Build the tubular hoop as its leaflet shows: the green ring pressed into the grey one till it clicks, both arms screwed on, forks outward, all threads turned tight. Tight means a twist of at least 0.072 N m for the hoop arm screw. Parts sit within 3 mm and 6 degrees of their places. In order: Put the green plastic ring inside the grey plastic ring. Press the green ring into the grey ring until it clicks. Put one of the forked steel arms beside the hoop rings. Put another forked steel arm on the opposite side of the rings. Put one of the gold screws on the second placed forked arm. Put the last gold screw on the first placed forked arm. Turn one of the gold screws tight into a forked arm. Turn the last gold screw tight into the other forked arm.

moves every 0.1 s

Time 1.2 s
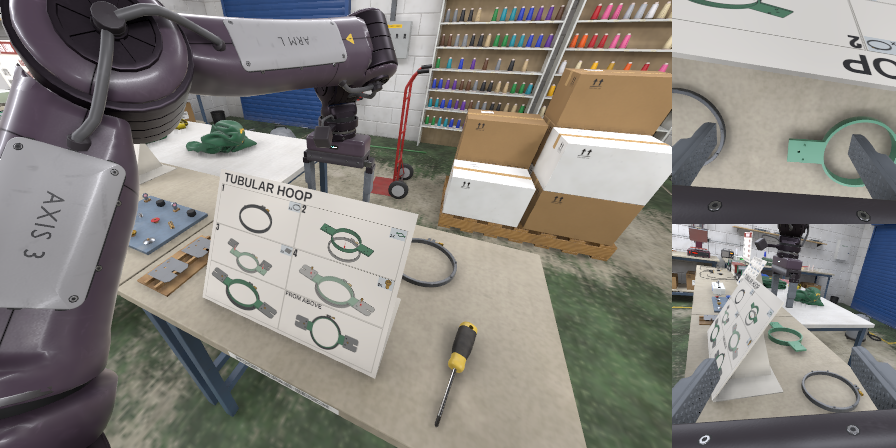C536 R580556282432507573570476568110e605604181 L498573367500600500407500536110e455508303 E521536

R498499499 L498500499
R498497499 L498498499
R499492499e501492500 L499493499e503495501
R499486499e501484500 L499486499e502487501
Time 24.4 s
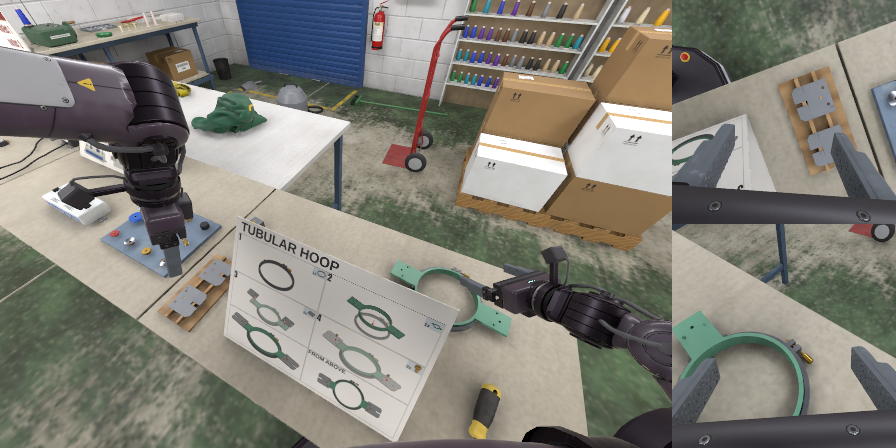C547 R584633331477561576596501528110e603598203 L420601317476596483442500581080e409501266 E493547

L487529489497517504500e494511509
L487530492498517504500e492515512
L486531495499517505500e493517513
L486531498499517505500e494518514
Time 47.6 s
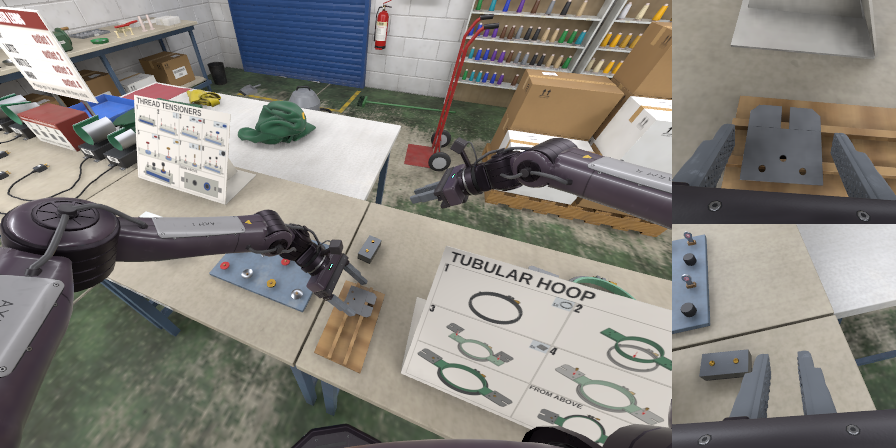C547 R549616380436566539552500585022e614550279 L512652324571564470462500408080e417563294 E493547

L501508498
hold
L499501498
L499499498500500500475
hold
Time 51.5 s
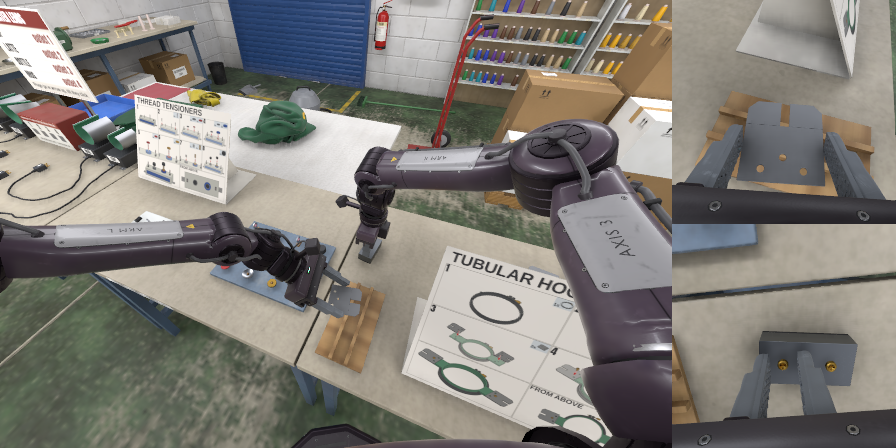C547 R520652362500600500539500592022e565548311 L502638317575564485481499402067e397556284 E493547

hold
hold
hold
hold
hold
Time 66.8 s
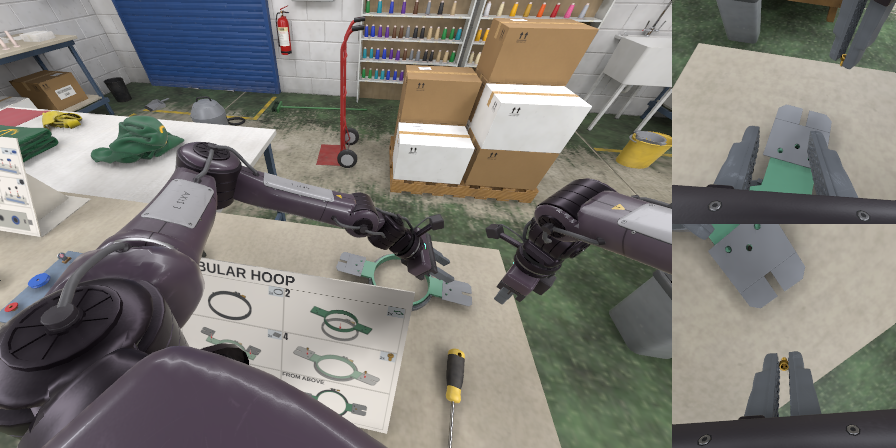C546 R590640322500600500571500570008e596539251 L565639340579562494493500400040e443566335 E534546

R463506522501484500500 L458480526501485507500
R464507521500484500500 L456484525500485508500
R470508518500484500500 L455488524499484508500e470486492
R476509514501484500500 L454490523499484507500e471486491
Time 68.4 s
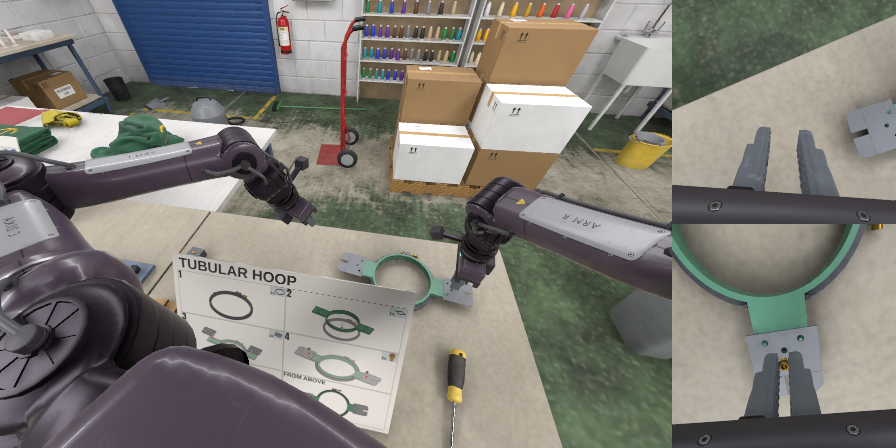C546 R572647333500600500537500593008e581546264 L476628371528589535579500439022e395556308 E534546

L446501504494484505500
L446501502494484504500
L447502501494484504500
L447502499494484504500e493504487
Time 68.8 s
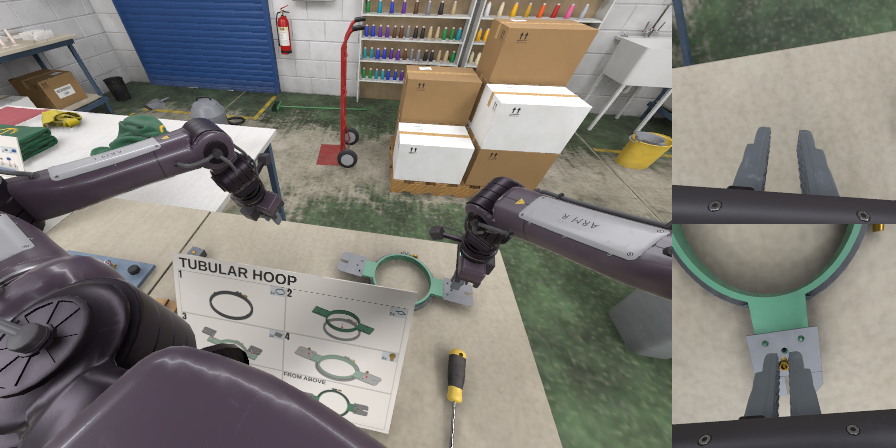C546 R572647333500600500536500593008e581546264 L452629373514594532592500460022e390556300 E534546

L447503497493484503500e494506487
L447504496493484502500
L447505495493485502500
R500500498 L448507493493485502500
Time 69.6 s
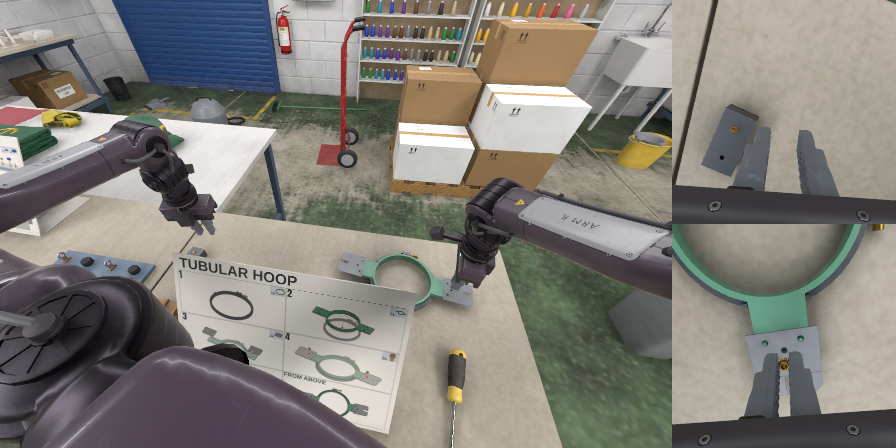C546 R572647333500600500536500593008e581545264 L406637367500599513600499507022e384555289 E534546

L463518488494484500500
L472519490494484500500
L483518493493484499500
L493515495494486498500
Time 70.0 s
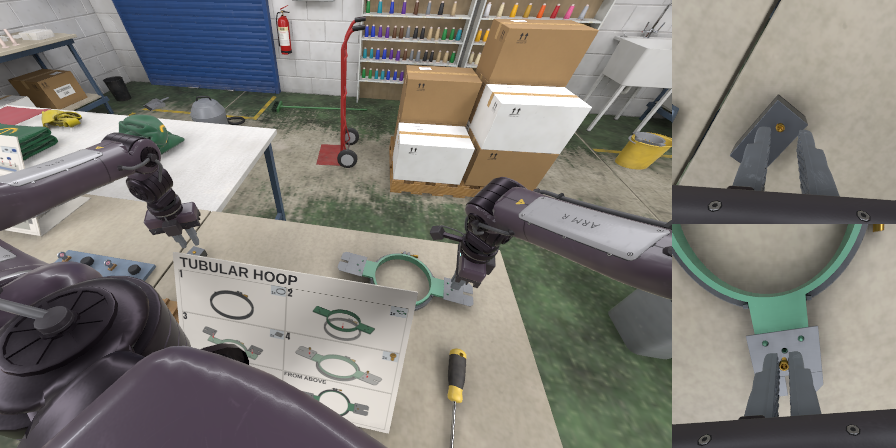C546 R572647333500600500536500593008e581545264 L395645364500600502595500532022e385554291 E534546

L498508496497492499500
L499502497499497500500
hold
hold
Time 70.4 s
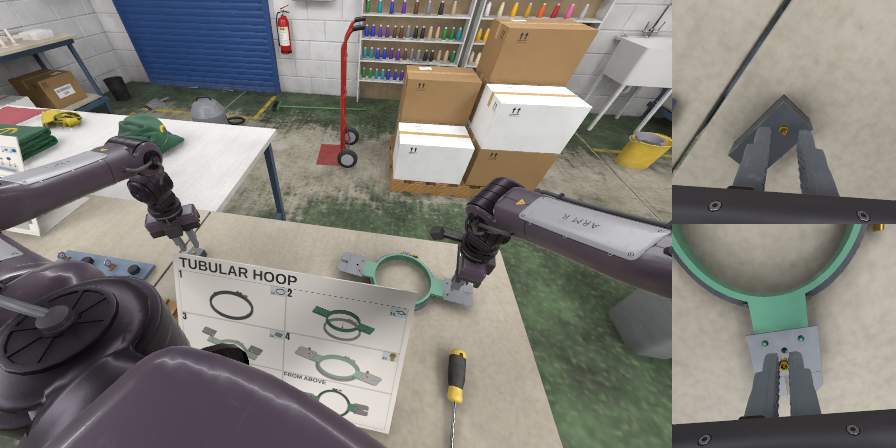C546 R572647333500600500536500593008e581545264 L394647363500600500593500537022e386555293 E534546

hold
hold
R501500498 L502499499
hold
hold
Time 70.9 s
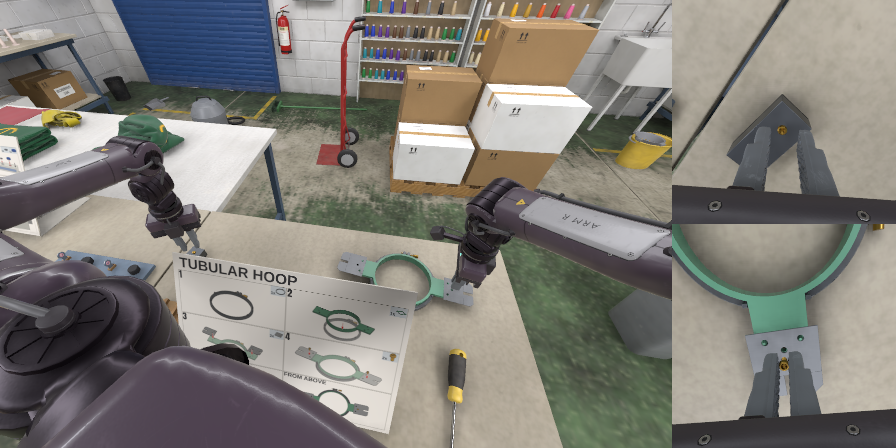C546 R573647333500600500536500593008e581545264 L395647363500600500593500536022e386555293 E534546

hold
L500502498
L500505497
L500506497
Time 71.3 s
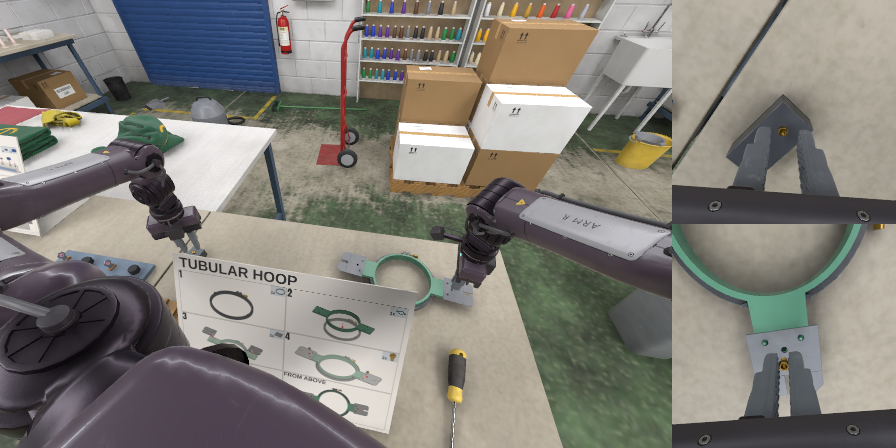C546 R573647333500600500536500593008e581545264 L395649363500600500593500536022e386555293 E534546

L500506498
L500506499
L500506499
L500505499
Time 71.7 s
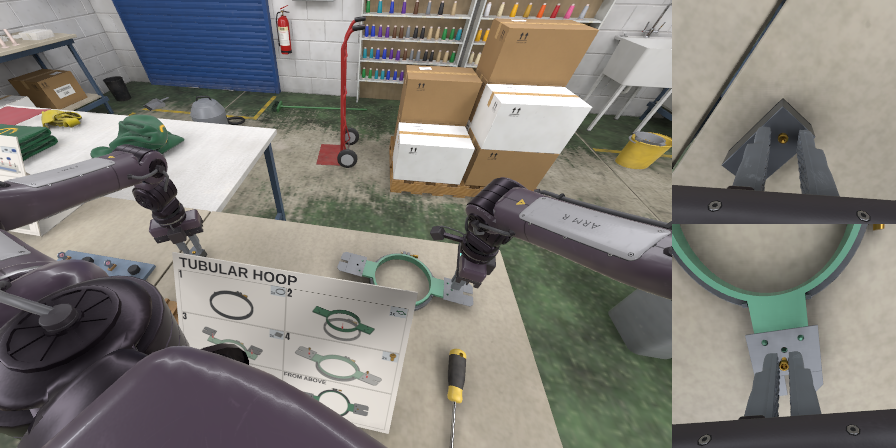C546 R573647333500600500536500593008e581545264 L395652363500600500593500536022e386555294 E534546

L500503498
L500501498
hold
L501499498500500501478
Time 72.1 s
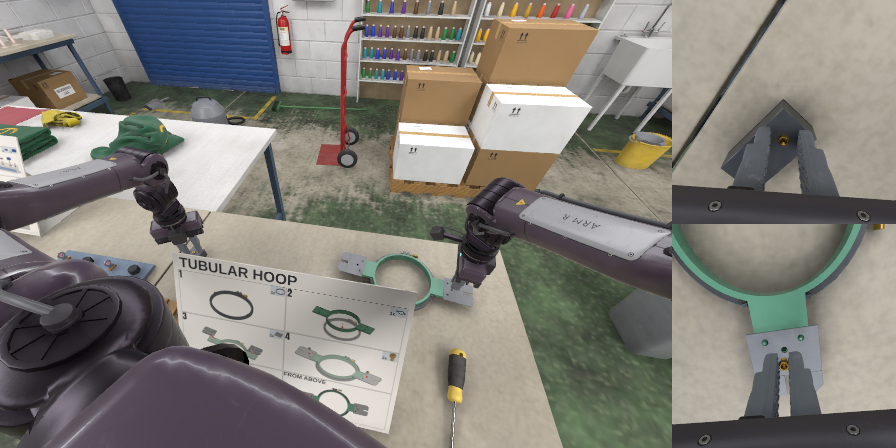C546 R573647333500600500536500593008e581545264 L395653363500600500593500536022e387555294 E534546

hold
L500499499500500500500
hold
hold
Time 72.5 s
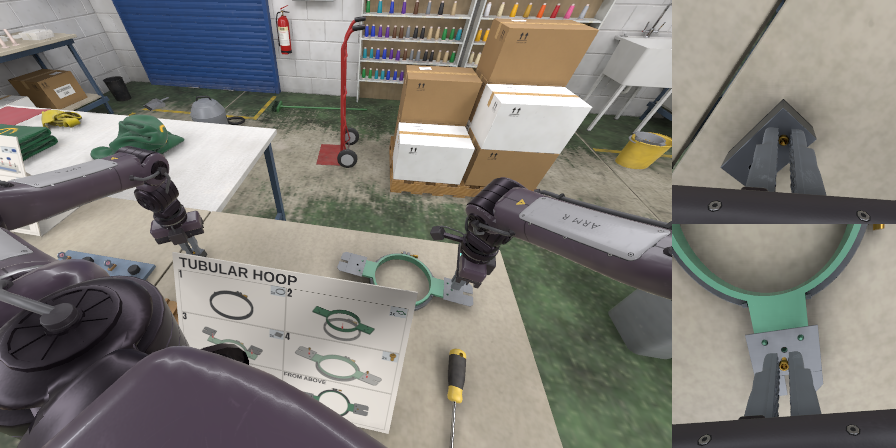C546 R573647333500600500536500593008e581545264 L395653363499600500593501536008e387555294 E534546

hold
hold
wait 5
L500491498500499500500
L503483498500497500500
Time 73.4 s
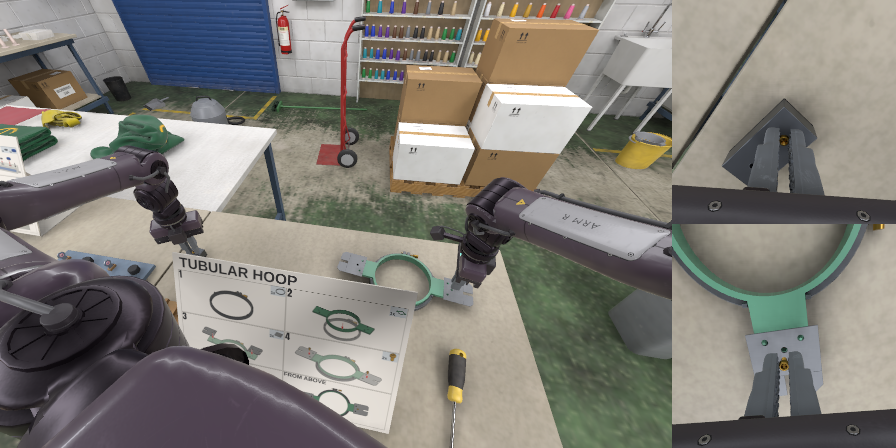C546 R573647333500600500536500593008e581545264 L395651363499600500593500537007e386555294 E534546

L515482496500492500500
L529485496500486500500
L540488496500483500500
L547491495500482500500
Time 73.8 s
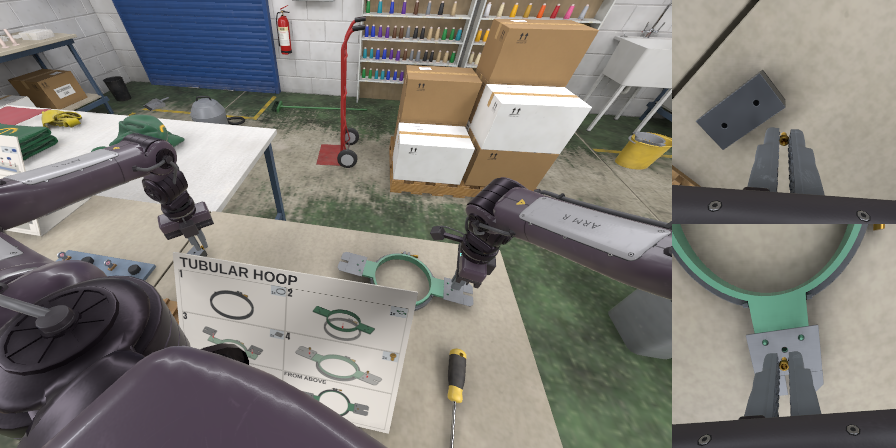C546 R573647333500600500536500593008e581545264 L406645362499600500584500554007e386554294 E534546

L549493494500482500500
L550495494500483500500
L550496493500483499500
L550496494500482499500
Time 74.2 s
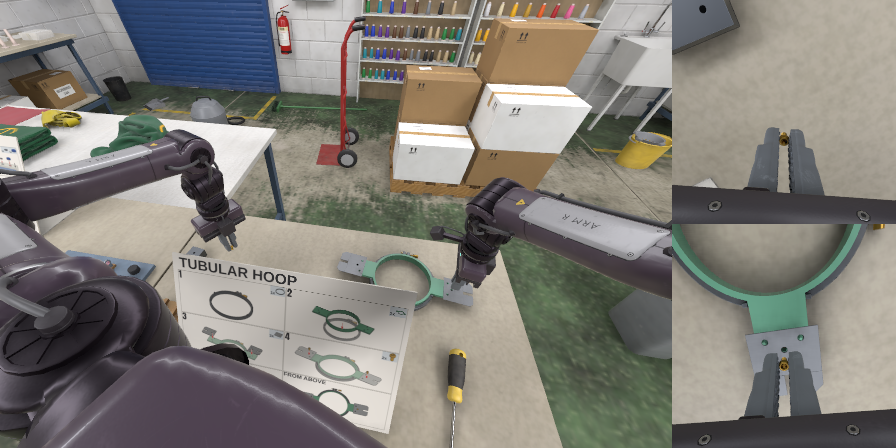C546 R572647333500600500536500593008e581545264 L428643360499600500567500574007e389555300 E534546

L551496494500482500500
L551497494500483500500
L550498494500483500500
L550498494500482500500e525501529
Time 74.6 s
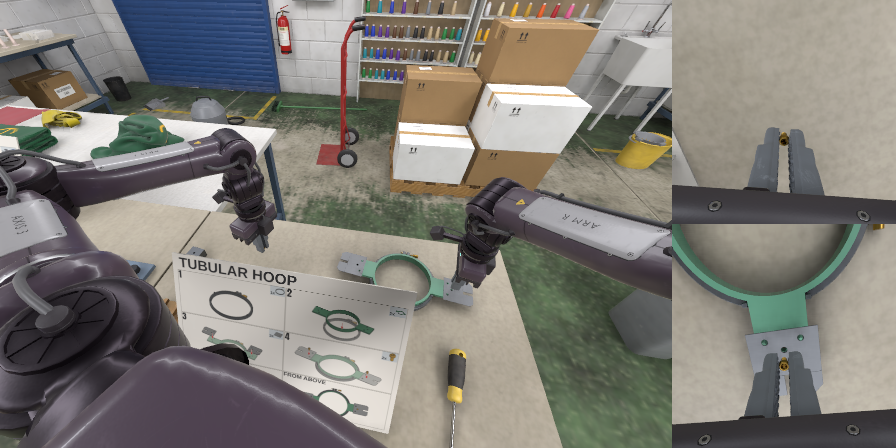C546 R572647333500600500536500593008e580545264 L450642358499600500544500590007e397557310 E534546

Re496502502 L550498493500482499500e528499528
L550499494500482499500
L550499494500482500500
L550500494500483500500e538496527
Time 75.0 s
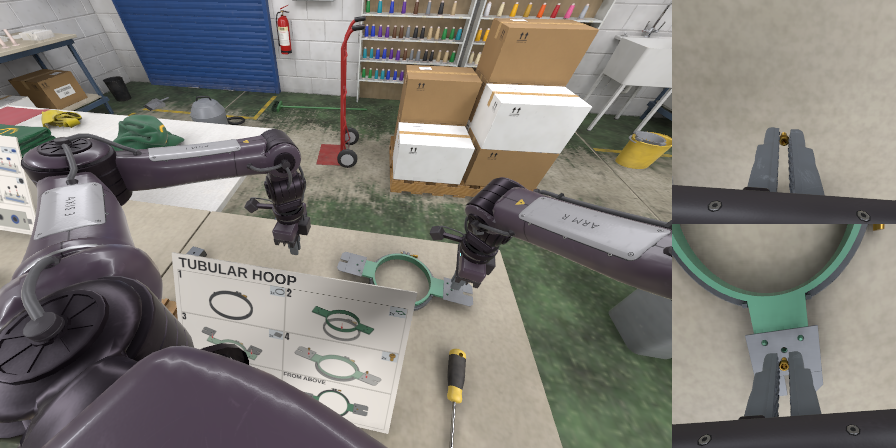C546 R572647333500600500536500593008e580545264 L473642356500600500518500598007e410557322 E534546

Re496502502 L550501494500483500500e542489525
L551501494500482499500e544484522
Re500507501 L549501494500482500500e547484519
L547503494501483500500e549485515
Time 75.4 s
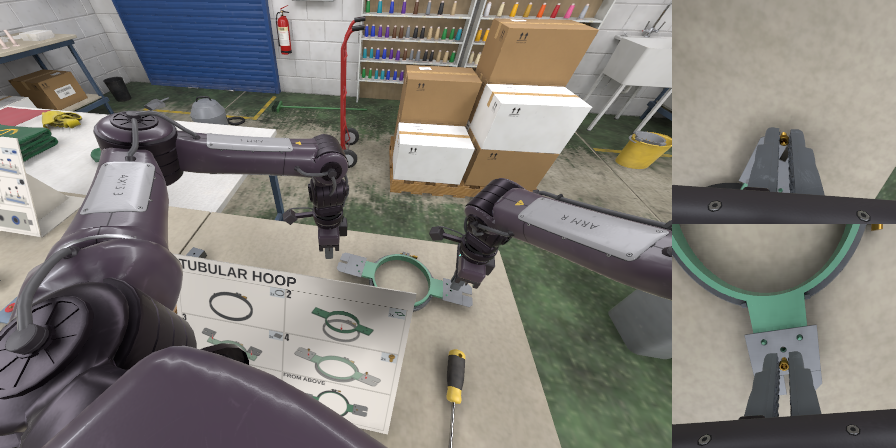C546 R572647333500600500536500593008e580546264 L495643353499600499491501600007e429551332 E534546

L541505495501483500500e541493510
L534505495500482499500
L523507496500482499500
L514508497500484500500
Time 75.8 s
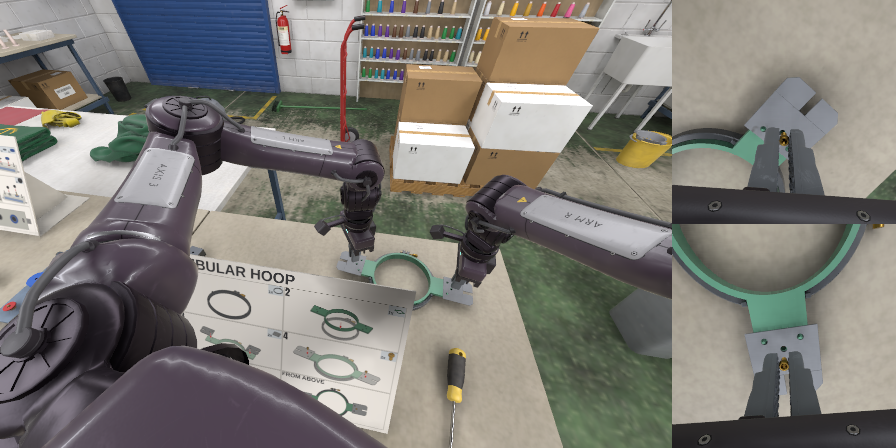C546 R572646333500600500536500593008e580545264 L510645352500600500464500593007e443549335 E534546

L506505498500490500500
hold
hold
hold
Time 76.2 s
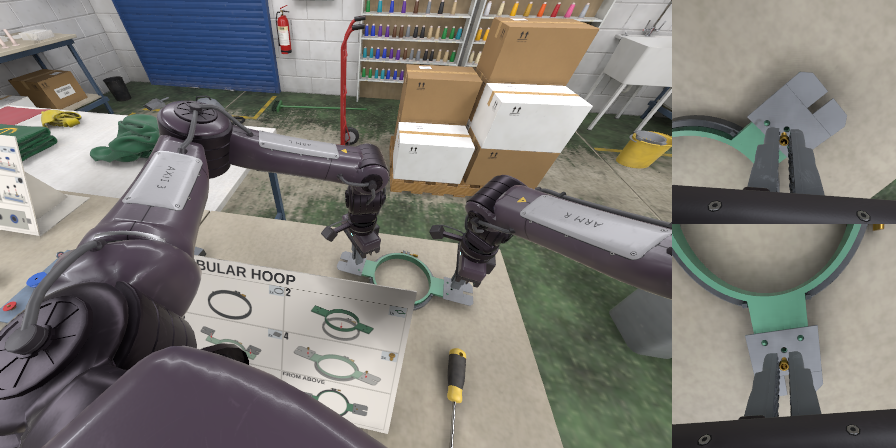C546 R572646333500600500536500593008e580545264 L512647352500600500456500590007e445550335 E534546

hold
hold
R500502498 L501501499
R500504498500500501500 L501503500501500500500
R499505498 L500504501
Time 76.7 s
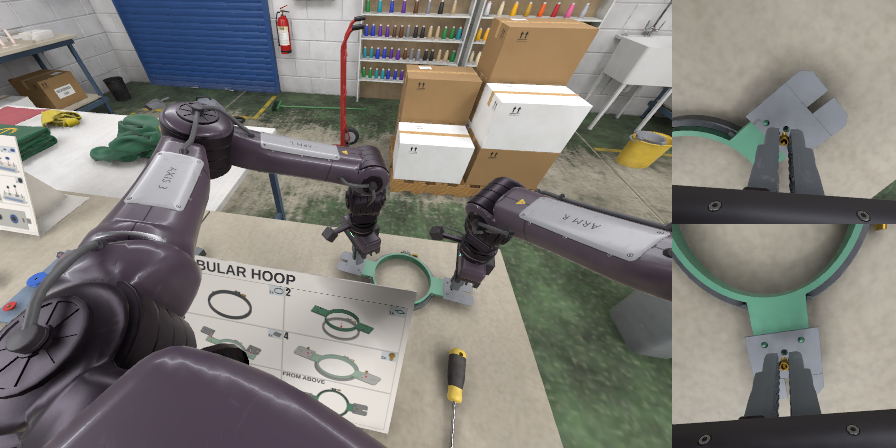C546 R572648333500600500536500593008e580546264 L512648352500600500456500590007e445551335 E534546

R499504498 L500504500
R500504498 L500504499
R500503498 L500503499
R500503498 L500503499
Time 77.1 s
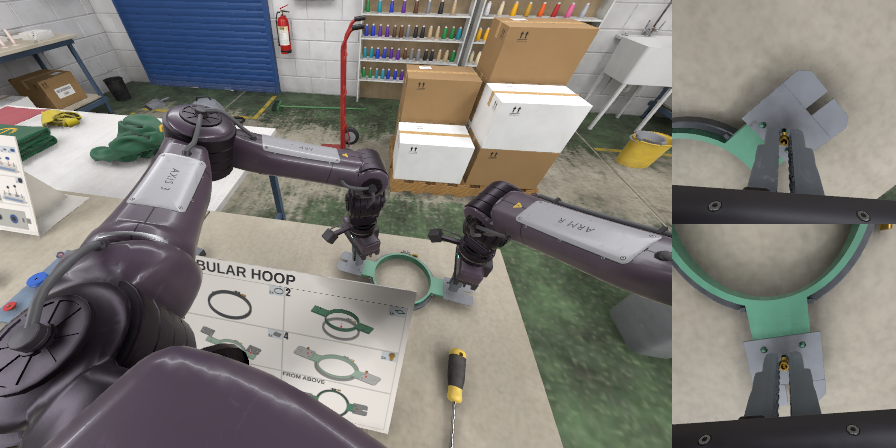C546 R571650333500600500536500593008e580548264 L512650353500600500456500590007e446552336 E534546

R501503498 L500502498
R500502498 L500502498
R500502498 L500502498
R500503498 L500502499
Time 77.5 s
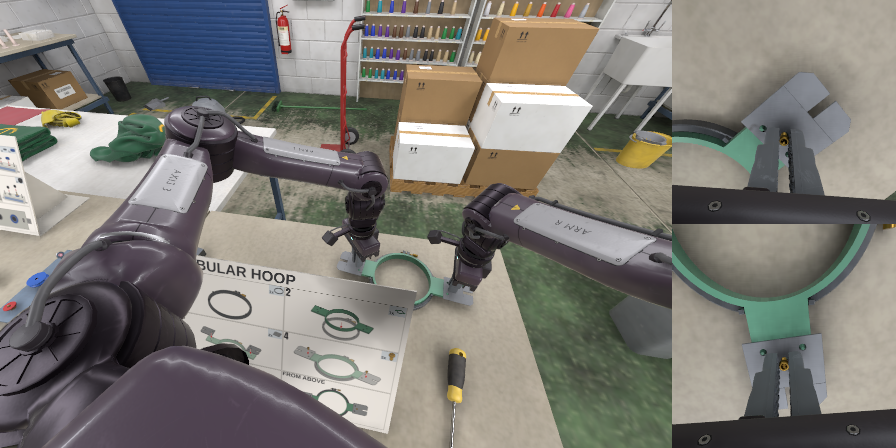C546 R571651333499600500536500593008e580548265 L512651353500600500456500590007e446552336 E534546

R500503498 L500502499
hold
R500499498 L500498499
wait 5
R501500498 L500499498
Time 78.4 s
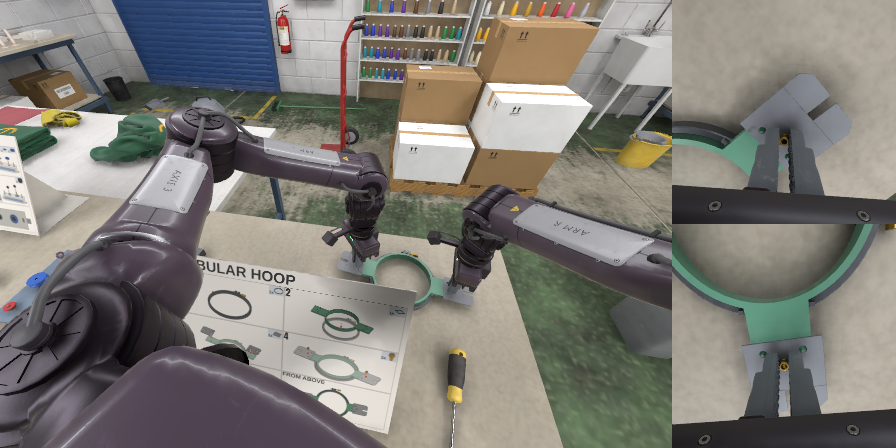C547 R571652333499600500536500593008e580549264 L512651353500600500456500590007e446553336 E534546

R501501498501504500500 L500500498500503500500
R501501498500523500500 L500500498500521500500
R501501498500542500500 L500500499500540500500
R501501498500550500500 L500499499500547500500
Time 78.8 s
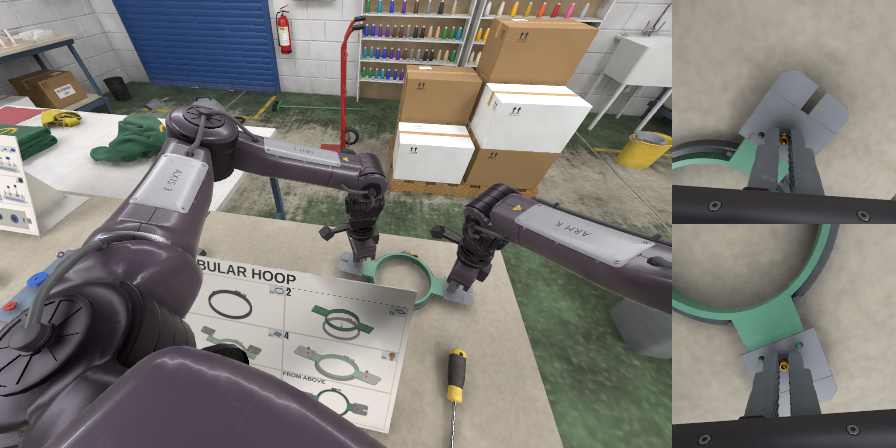C546 R572652334499600500565500576008e581552264 L512652353500600500487500599007e447552336 E534546

R501501498500551500500 L500499499500548501500e508490500
R501501498500552500500 L500499499500549501500
R501501498500552500500 L500499499500548500500
R501501498500552500500 L500499498500548500500e508490499
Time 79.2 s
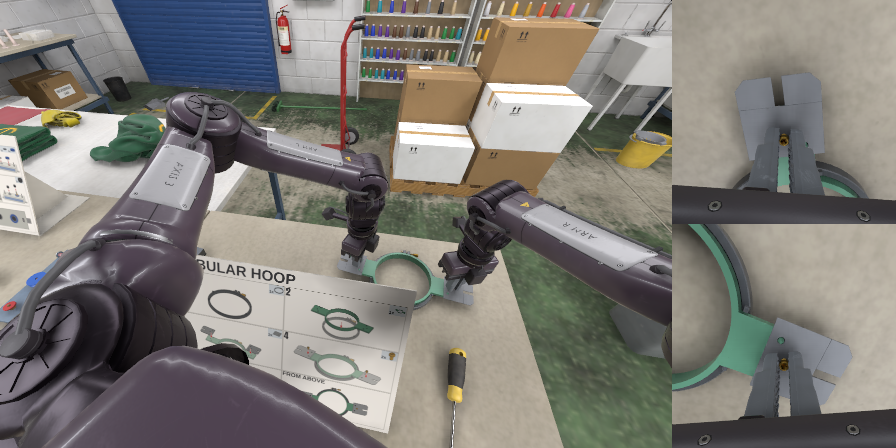C546 R572651334500600500600500508008e582557264 L512651353500600500558500581007e448548336 E534546

R501501497500552500500e498509501 L500499499500549500500
R501501497500552501500e496504502 L500499499500549500500e506497499
R501501497499552501500e495503501 L500499499500548500500
R501501497499552500500e496503502 L500500498500548500500e504500501
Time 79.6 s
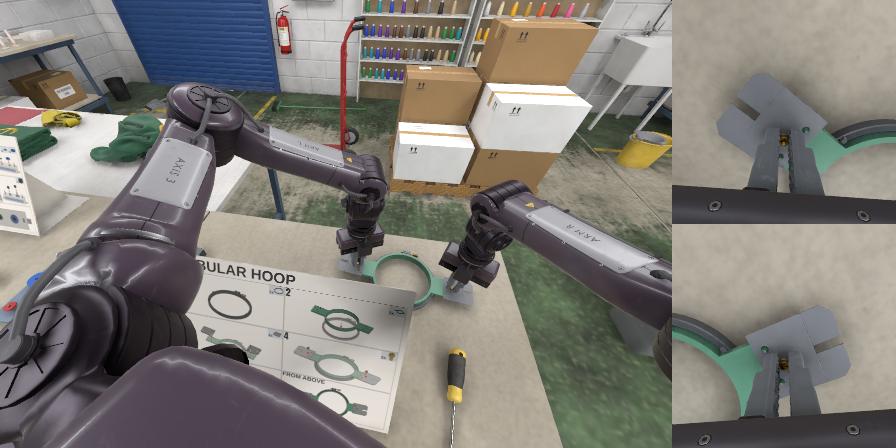C546 R572652334499600500575501434008e583559263 L512652353500600500598500520007e450544335 E534546

R501501497500552500500e497502503 L500499499501549501500e503504500
R501501497500552500500 L500499499500549500500
R500501496499551500500e496502502 L500499499500548500500e502501500
R500501496499552500500e495498503 L500499499500548500500
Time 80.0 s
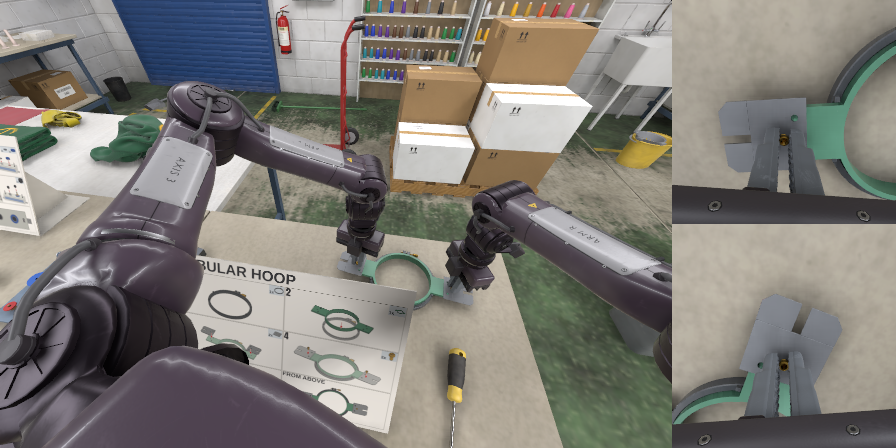C546 R572652334499600501505501400008e583559263 L512652353500600500585500447007e450544335 E534546

R500501496499552500500e496502502 L500499498500549500500e503501500
R500501496499551500500e496504502 L500499499500549501500
R500500497499551500500e495502503 L500499499500549500500e503502501
R500501497499552500500e496502502 L500499499500549500500e501502502
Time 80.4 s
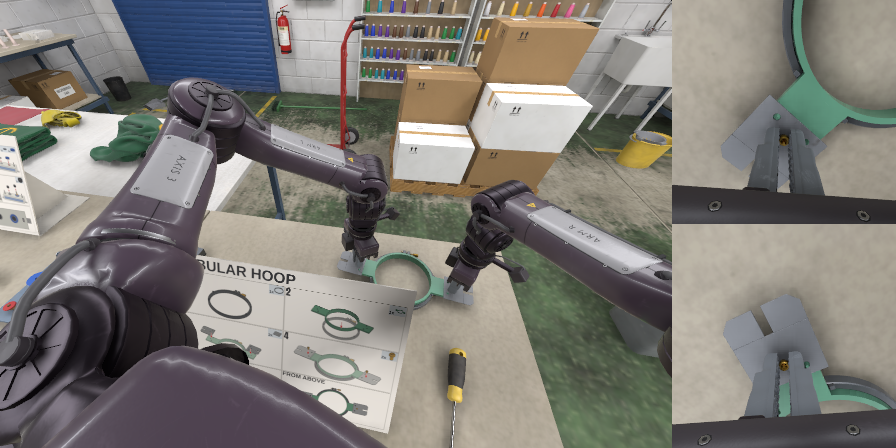C546 R572652333499600500432500427008e583559263 L512652353500600500525500403007e450544335 E534546

R500500497500552500500e497502502 L500499498500548500500e502503500
R500500497500551500500e497501502 L500499498500548500500e503502500
R500500497499551500500e496503502 L500499499500549500500e502503502
R500500497499552500500e495503503 L500499499500549501500
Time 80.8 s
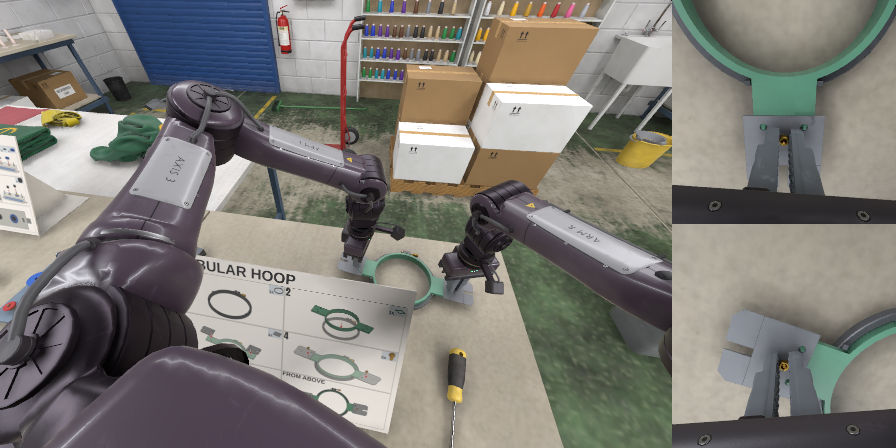C546 R572652333500600500400500497008e583559263 L512652353500600500453500412007e450545335 E534546

R500500497500548501510e496500502 L500499499500546501510
R500500497500529500505 L499499498500529500505e505496500
R501500498500510500500
hold
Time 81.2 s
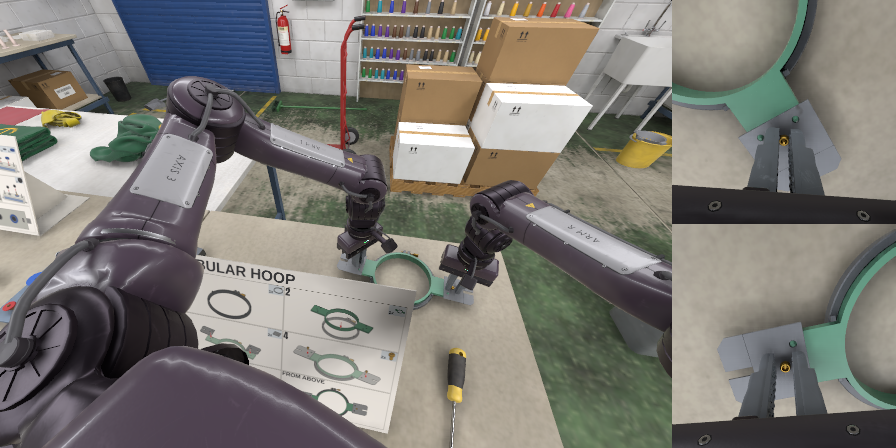C546 R572652333499600500410499543014e583559263 L512651353500600500419500441007e450543335 E534546

hold
hold
L501498498
R500496499 L501496498
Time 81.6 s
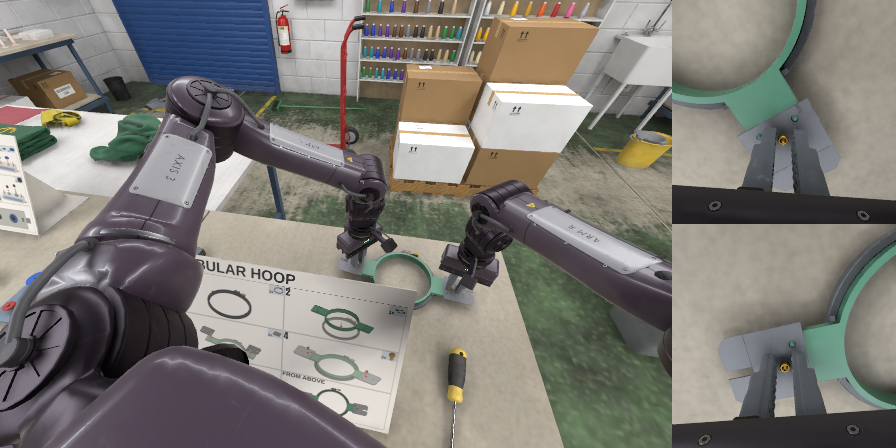C546 R572651333499600500410499543013e583559263 L512651353500600500420500441012e450543335 E534546

R501494499500496500500 L500494499500497500500
R501495499501478500500e496491503 L500495499500478500500
R500498498501458500500 L500497499501459500500
R500499498500449500500 L500499498501451500500
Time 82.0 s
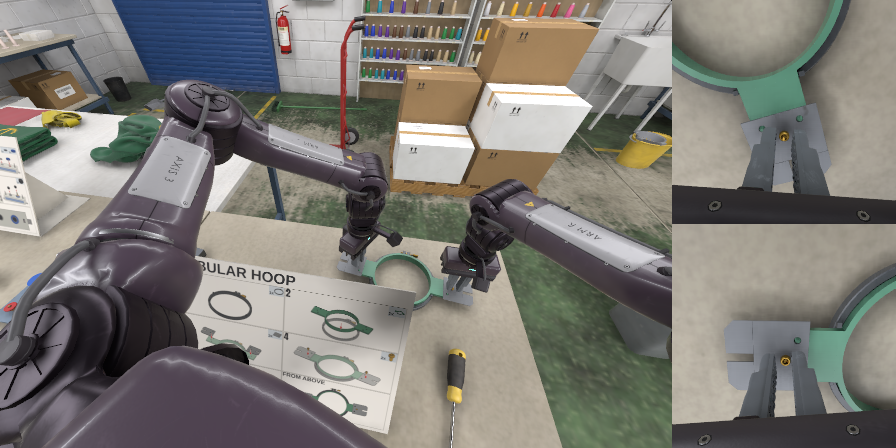C546 R572651333499600500400499510013e583556263 L512651353500600500443500418012e449545335 E534546

R500500498500448500500 L500500498500449500500
R500499498501448500500 L500499499500449500500
R500499498501448500500e493487503 L500499499500449500500
R500499498501448500500 L500499498500449500500
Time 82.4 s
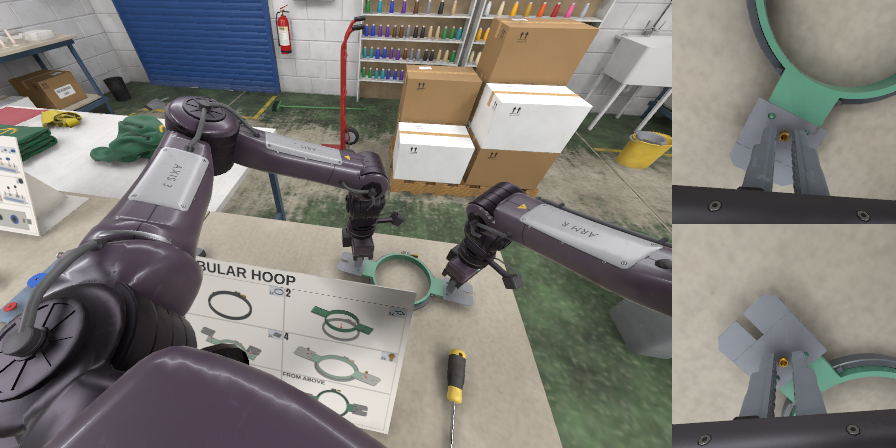C546 R572651333499600500424499435013e581550264 L512651353500600500518500402012e447550335 E534546

R500499497500448500500e494497503 L500499498501449500500
R500499498500448499500e496503503 L500499499501449500500
R500499498501448500500e498503501 L500499499500450500500
R501499498501448500500e498503501 L500499499500450500500e502507500
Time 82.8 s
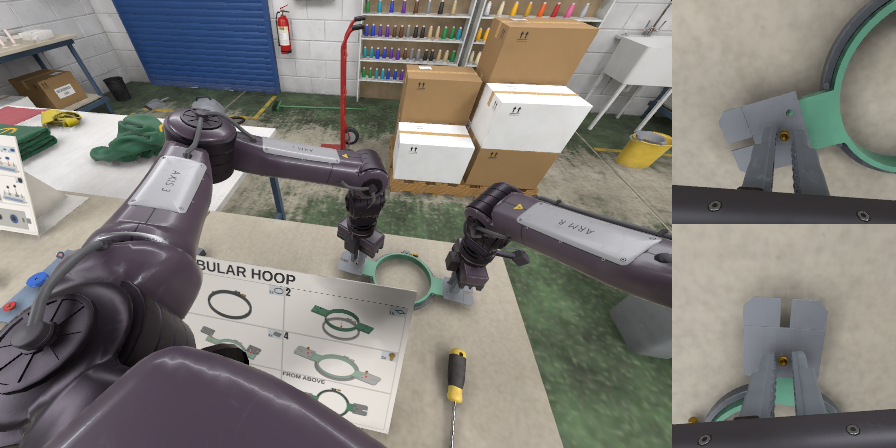C546 R572650333499600500495500400013e581548264 L512649353500600500583500444012e446553336 E534546

R501500498500448500500e496504503 L500500498501449500500
R500499498501448500500e496503502 L501499498501449500500e504499500
R499500497501448500500e498504501 L500500498500449500500
R500499498501448500500e496502502 L500498499500449500500e502500500
